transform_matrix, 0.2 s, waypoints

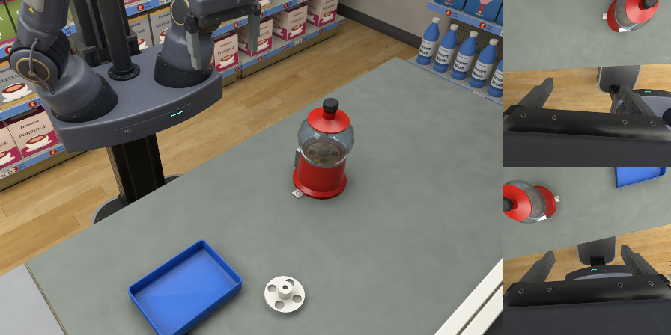R 439 75 1174, 0 0 -100, 0 -100 0, 110. L 362 421 1211, 0 0 -100, 0 -100 0, 110. Base. Camera 1087 -282 1590, -61 39 -70, 54 84 0
right matrix: 1.000 0.000 -0.002 0.439 0.000 -1.000 -0.002 0.075 -0.002 0.002 -1.000 1.174; gripper: 0.110
left matrix: 1.000 0.001 -0.002 0.362 0.001 -1.000 -0.002 0.421 -0.002 0.002 -1.000 1.211; gripper: 0.110
base: 0.000 0.000 0.000

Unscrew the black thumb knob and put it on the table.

left matrix: 0.988 -0.156 -0.003 0.370 -0.156 -0.988 -0.003 0.415 -0.003 0.003 -1.000 1.204; gripper: 0.070
